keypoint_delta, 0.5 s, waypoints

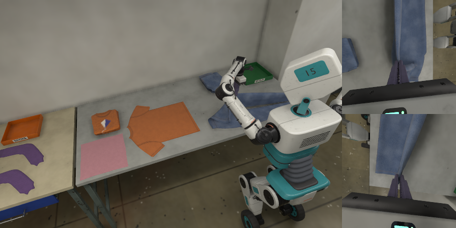R 863 1033 1311, -1 100 0, -30 0 95, 7. L 391 958 1230, 0 100 0, 30 0 -95, 3. Base. Camera 1936, -5 67 74, 100 8 0

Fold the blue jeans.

R501507498500500505503500496 L501503494499500496496500504 B500500500
